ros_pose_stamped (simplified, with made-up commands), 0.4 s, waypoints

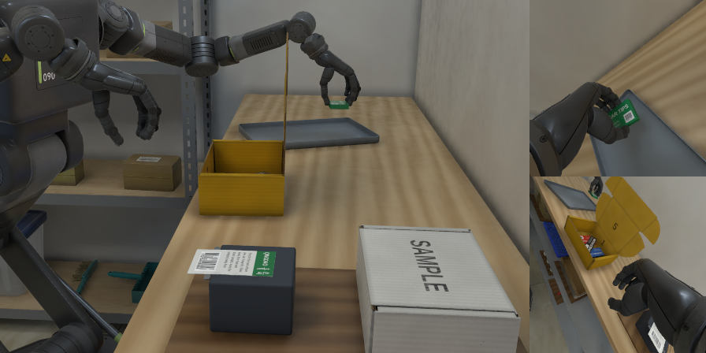R 415 -229 1022, 9 14 -99, 55 82 17, 25, tips 15 27 125, 21 67 125, 4 67 125, -13 67 121, -27 69 109. L 525 577 935, 0 1 -100, -91 -41 -1, 45, tips 15 -17 124, 21 -77 125, 4 -78 125, -12 -75 122, -28 -73 109. Base. Camera 1045 -1102 1302, -38 87 -32, 91 40 1
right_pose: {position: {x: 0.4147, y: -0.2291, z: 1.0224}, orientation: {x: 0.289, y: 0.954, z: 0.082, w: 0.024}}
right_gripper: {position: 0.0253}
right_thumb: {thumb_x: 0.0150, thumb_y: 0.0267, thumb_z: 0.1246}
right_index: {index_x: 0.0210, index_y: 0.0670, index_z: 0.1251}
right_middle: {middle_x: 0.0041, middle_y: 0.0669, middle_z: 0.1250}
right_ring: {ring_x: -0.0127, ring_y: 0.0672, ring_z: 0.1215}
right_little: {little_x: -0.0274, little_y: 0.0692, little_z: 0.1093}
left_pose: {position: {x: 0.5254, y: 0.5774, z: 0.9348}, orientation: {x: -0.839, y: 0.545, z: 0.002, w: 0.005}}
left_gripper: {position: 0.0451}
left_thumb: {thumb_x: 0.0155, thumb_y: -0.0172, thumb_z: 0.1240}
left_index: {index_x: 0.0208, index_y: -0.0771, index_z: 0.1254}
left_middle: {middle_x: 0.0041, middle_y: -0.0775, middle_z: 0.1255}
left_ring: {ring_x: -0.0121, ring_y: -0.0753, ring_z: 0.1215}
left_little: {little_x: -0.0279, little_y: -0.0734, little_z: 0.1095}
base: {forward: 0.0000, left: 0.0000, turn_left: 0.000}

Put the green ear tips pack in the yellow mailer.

right_pose: {position: {x: 0.4140, y: -0.2287, z: 1.0232}, orientation: {x: 0.289, y: 0.954, z: 0.082, w: 0.025}}
right_gripper: {position: 0.0254}
right_thumb: {thumb_x: 0.0151, thumb_y: 0.0266, thumb_z: 0.1239}
right_index: {index_x: 0.0209, index_y: 0.0671, index_z: 0.1251}
right_middle: {middle_x: 0.0041, middle_y: 0.0671, middle_z: 0.1251}
right_ring: {ring_x: -0.0128, ring_y: 0.0678, ring_z: 0.1215}
right_little: {little_x: -0.0274, little_y: 0.0690, little_z: 0.1092}
left_pose: {position: {x: 0.4527, y: 0.4743, z: 0.9435}, orientation: {x: -0.600, y: 0.800, z: -0.001, w: 0.001}}
left_gripper: {position: 0.0303}
left_thumb: {thumb_x: 0.0154, thumb_y: -0.0282, thumb_z: 0.1226}
left_index: {index_x: 0.0207, index_y: -0.0701, index_z: 0.1246}
left_middle: {middle_x: 0.0043, middle_y: -0.0738, middle_z: 0.1249}
left_ring: {ring_x: -0.0127, ring_y: -0.0740, ring_z: 0.1218}
left_little: {little_x: -0.0278, little_y: -0.0738, little_z: 0.1095}
base: {forward: -0.0001, left: -0.0002, turn_left: 0.000}
